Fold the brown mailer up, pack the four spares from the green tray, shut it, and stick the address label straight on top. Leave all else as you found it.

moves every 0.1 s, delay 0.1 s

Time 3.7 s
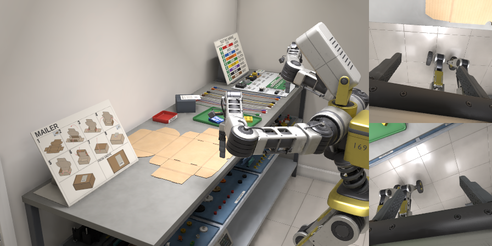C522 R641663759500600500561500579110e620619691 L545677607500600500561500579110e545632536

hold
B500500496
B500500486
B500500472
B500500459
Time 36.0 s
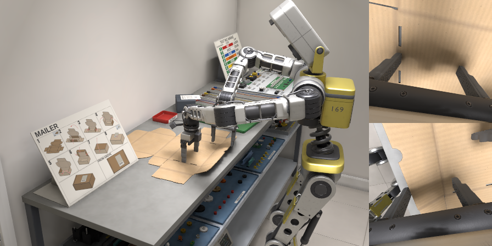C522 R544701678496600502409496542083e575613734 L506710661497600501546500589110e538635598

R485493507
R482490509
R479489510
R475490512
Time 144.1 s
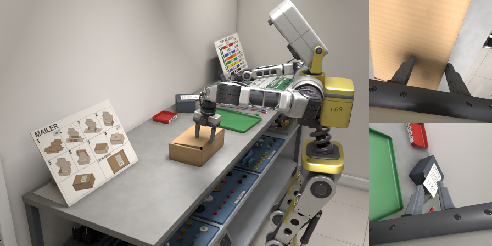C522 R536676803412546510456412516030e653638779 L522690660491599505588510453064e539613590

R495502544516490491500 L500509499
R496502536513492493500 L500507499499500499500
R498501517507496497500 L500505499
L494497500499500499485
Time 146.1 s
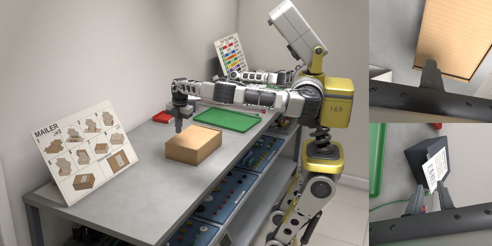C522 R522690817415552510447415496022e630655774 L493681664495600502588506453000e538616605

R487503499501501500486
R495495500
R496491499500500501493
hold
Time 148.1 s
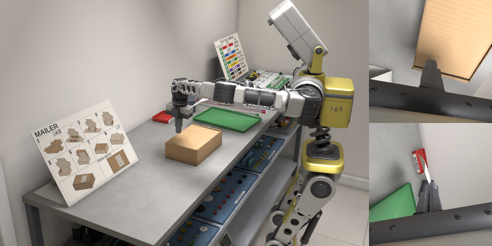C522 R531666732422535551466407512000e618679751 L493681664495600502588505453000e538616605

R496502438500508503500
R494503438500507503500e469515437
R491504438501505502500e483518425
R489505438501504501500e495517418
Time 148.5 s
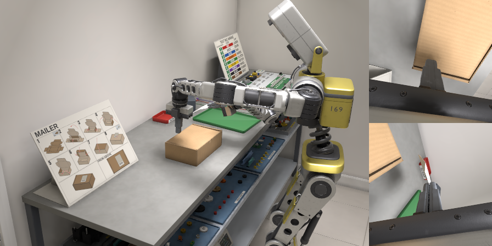C522 R528668705426532559471405515000e605687722 L493681664495600502588505453000e538616605

R487505438500503501500e496506425
R483505439500502501500e490492440
R483505445500501501500e487486454
R489503468500500501500
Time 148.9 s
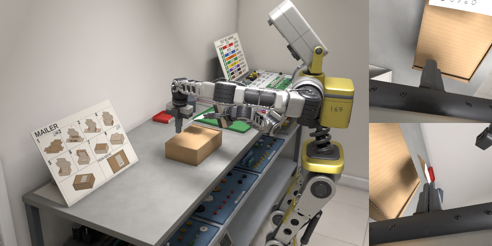C522 R521670678428531563473405516000e601685694 L493681664495600502588506453000e538616605

R496501491
hold
hold
R500501500
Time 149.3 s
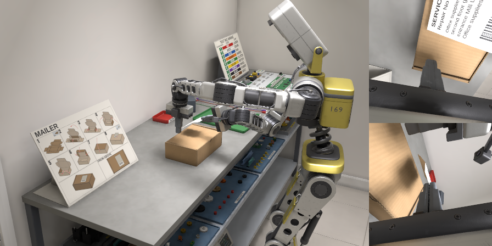C522 R520670676428530562473405516000e600685693 L493681664495600502588506453000e538616605

hold
R500501500
R500501500
hold
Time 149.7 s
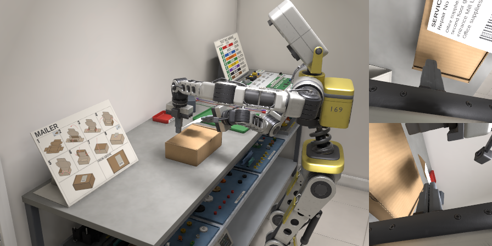C522 R520670676428530562473405516000e600685693 L493681664495600502588506453000e538616605

hold
R500502500
R501510499
R502518498e503503506
R502518499e502503507
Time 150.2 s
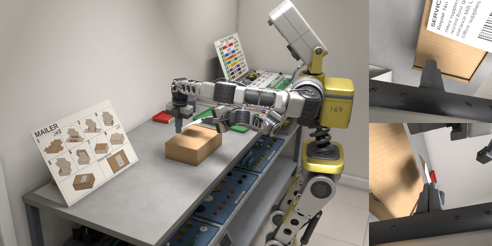C522 R521672676428531562473405516000e601685693 L493681664495600502588506453000e538616605

R502515499e503503505 L502501504
R505517497501500501500e503503506 L513503521500501499500
R507519496502500503500e502503509 L524506540499502498500
R507518497502500504500e503503507 L528513547499503499500
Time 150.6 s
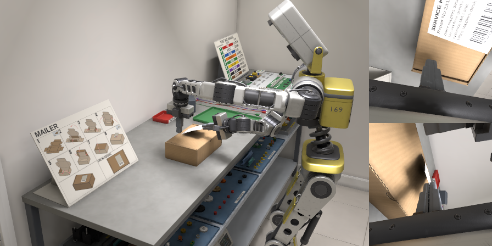C522 R522680675428529563474405515000e602687696 L495682667496600502588505453000e538616607

R505514498502500504500 L526519542499503499500
R502508498 L515517523
R501503499 L504512508
L500509500
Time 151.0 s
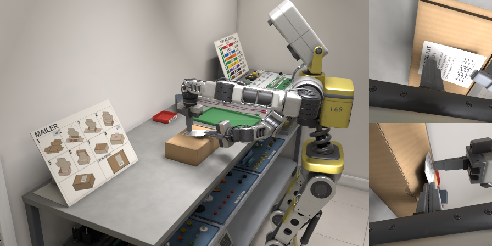C522 R524686674426524563479403512000e604688698 L505689684497600501586503450000e540621621

L500508500
L500506500e500501502
R500500500500500500514 Le501498501
hold
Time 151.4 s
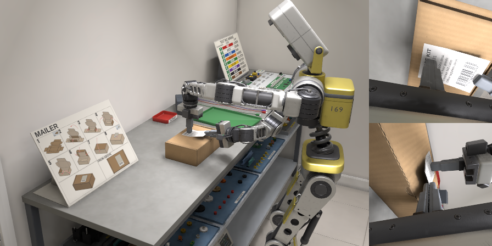C522 R524686674426524563479403512002e604688698 L505690684497600501586503450000e540621622

hold
hold
R501499499
R507498496e498499501
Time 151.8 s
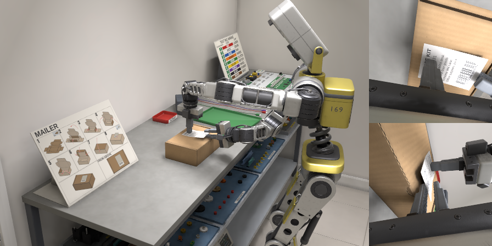C522 R524686674426524563479403512014e604688698 L505690684497600501586503450000e540621622

R514497492500500500504e499499500
R522495487e500500498
R529493487500500499510e500501499 L500504500500500500510
R527488512498500496500e510508512 L502495499500500500509
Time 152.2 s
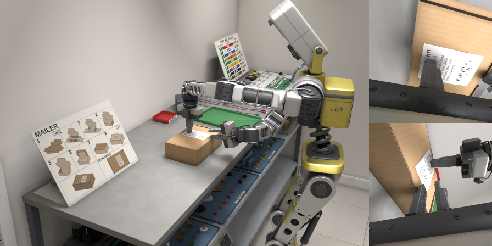C522 R533684669426524563479403512028e604688698 L505690684497600501586503450000e540621622

R521483541496500493510e527517520 L507486496500500500526
R516481553495500492500e534518515 L522485488500500500500
R511481553495501492511e528513509 L537493477
R507480554495501491500e518507505 L530503480
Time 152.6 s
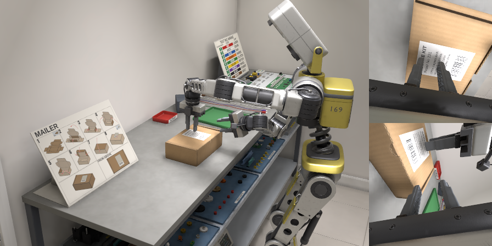C522 R541677686429536561469407518049e615695704 L512686681497600501586503450028e539614612

R504478557495501489511e508503503 L512511492
R502478559494501489500e497498500 L502515500
R501478557494500489500e486495497 L500515500
R501484540496500492500e486494498 L500510499
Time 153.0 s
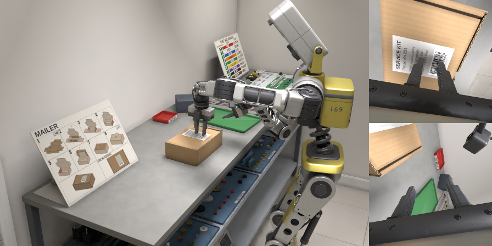C522 R543668711436552557455415527060e615694705 L518691677497600501586503450028e538616610

R500494516e493497499 L500505499500500500506
L495490492500497500500
R499500501 L489469481501492501509
L481457471503488503500
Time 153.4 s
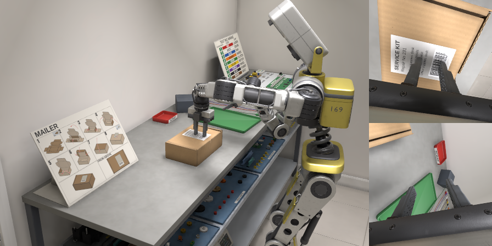C522 R543665718439556556450418529060e613694704 L516688675497600502588503453042e538613605

L477461462504485503509
L473469457504482503500e506484459
L471473456504481503509e508487462
L471475455504481503500e510491463
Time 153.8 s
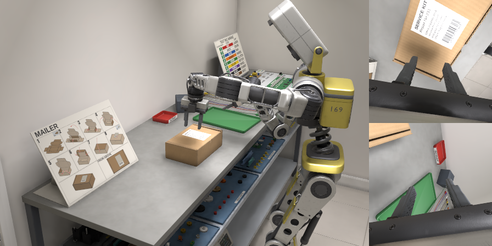C522 R543665718439556556451418529060e613693704 L505671658491599506597511477060e541606587

L471478454504481504500e511494465
L479485467503486503500
L491494487
hold
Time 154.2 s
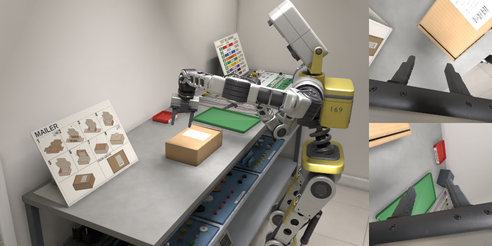C522 R543665718439556556451418528060e613694704 L495663641485598509599515500060e544604577

hold
hold
hold
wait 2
R499499500
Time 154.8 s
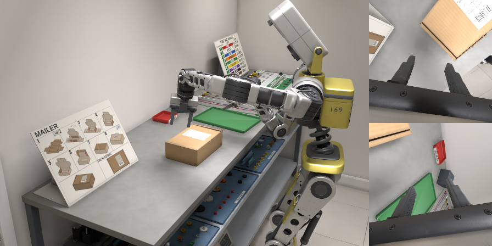C522 R543665718439556556451418529060e613694704 L495663641485598508599515500060e544604577

hold
R500500500
hold
hold
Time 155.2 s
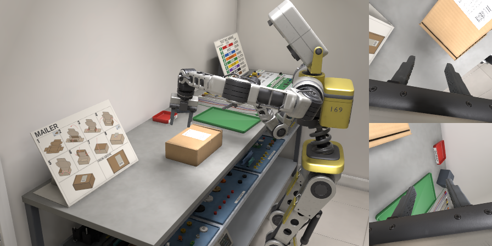C522 R543664718439556556451418529060e612693704 L495663642485598508599515500060e544604577

hold
hold
hold
hold
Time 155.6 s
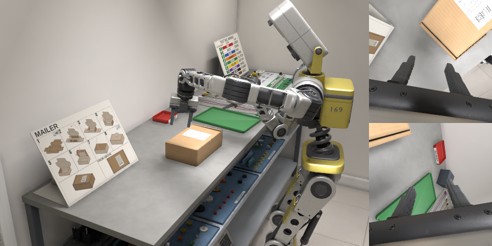C522 R543664718439556556451418529060e612693704 L495663642485598508599515500060e544604577

hold
hold
hold
hold
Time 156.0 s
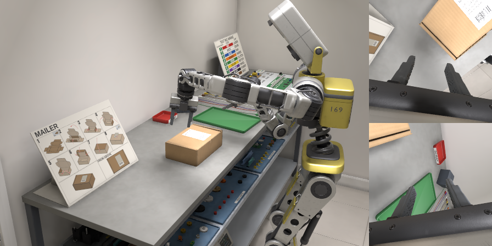C522 R543664718439556556451418529060e612693704 L495663642485598508599515500060e544604577

done
